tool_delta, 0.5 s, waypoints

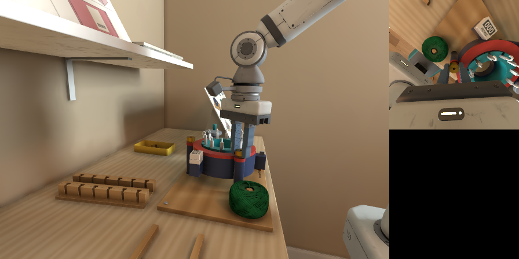R 114 153 468, 0 100 0, -58 0 82, 23. Base. Camera 1060, 1 22 98, 100 -3 0

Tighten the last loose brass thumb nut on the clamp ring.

R500500499500500560515
